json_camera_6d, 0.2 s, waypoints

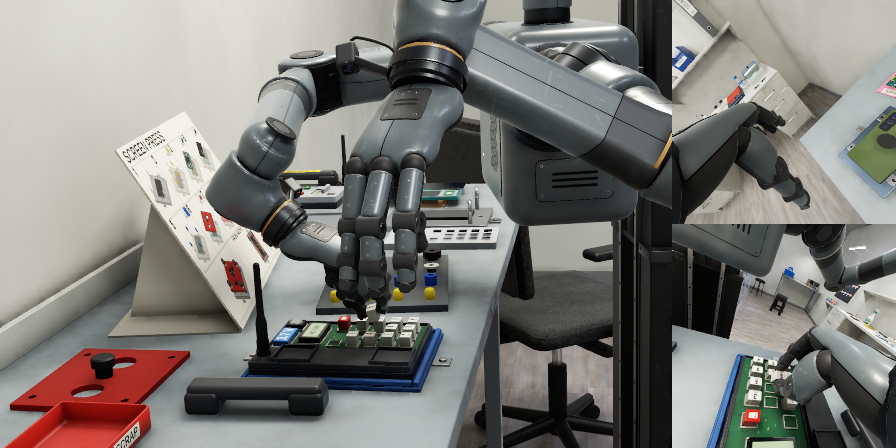R 43 104 1282, 37 88 29, 79 -14 -59, 1, tips 16 34 123, 24 57 125, 6 44 70, -13 40 62. L 45 25 810, 8 98 21, 41 -22 88, 96, tips 17 13 122, 29 -106 123, 6 -107 125, -18 -107 121. Base. Camera 460, -6 -97 -23
{"right": {"position": [0.043, 0.104, 1.282], "rotation": [0.483, -0.449, 0.752, 0.791, -0.144, -0.594], "gripper": 0.001, "thumb": [0.016, 0.034, 0.123], "index": [0.024, 0.057, 0.125], "middle": [0.006, 0.044, 0.070], "ring": [-0.013, 0.040, 0.062]}, "left": {"position": [0.045, 0.025, 0.810], "rotation": [-0.907, -0.015, 0.420, 0.413, -0.219, 0.884], "gripper": 0.096, "thumb": [0.017, 0.013, 0.122], "index": [0.029, -0.106, 0.123], "middle": [0.006, -0.107, 0.125], "ring": [-0.018, -0.107, 0.121]}, "base": [0.000, 0.000, 0.000]}

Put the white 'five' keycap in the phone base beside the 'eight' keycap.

{"right": {"position": [0.044, 0.115, 1.286], "rotation": [0.520, -0.437, 0.734, 0.766, -0.141, -0.627], "gripper": 0.000, "thumb": [0.018, 0.040, 0.122], "index": [0.023, 0.051, 0.123], "middle": [0.006, 0.044, 0.069], "ring": [-0.013, 0.041, 0.061]}, "left": {"position": [0.045, 0.025, 0.811], "rotation": [-0.907, -0.015, 0.420, 0.413, -0.219, 0.884], "gripper": 0.096, "thumb": [0.017, 0.013, 0.122], "index": [0.029, -0.106, 0.123], "middle": [0.006, -0.107, 0.125], "ring": [-0.018, -0.107, 0.121]}, "base": [0.000, 0.000, 0.000]}
